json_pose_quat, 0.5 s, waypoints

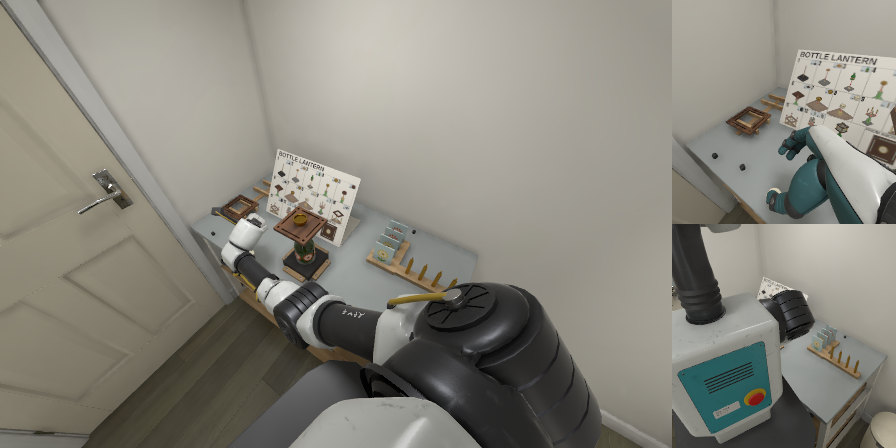R 703 -186 878, 51 29 -81, 50 -87 0, 52, tips 15 13 124, 24 80 125, 6 80 125, -10 40 66, -21 39 60. Base. Head -41 46. Camera 56 -56 1521, 52 -46 -72, -66 -75 0
{"arm": {"position": [0.703, -0.186, 0.878], "rotation": [0.080, -0.920, -0.246, -0.296], "gripper": 0.052, "thumb": [0.015, 0.013, 0.124], "index": [0.024, 0.080, 0.125], "middle": [0.006, 0.080, 0.125], "ring": [-0.010, 0.040, 0.066], "little": [-0.021, 0.039, 0.060]}, "base": [0.000, 0.000, 0.000], "head": [-0.718, 0.802]}

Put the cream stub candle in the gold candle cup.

{"arm": {"position": [0.705, -0.184, 0.766]}}
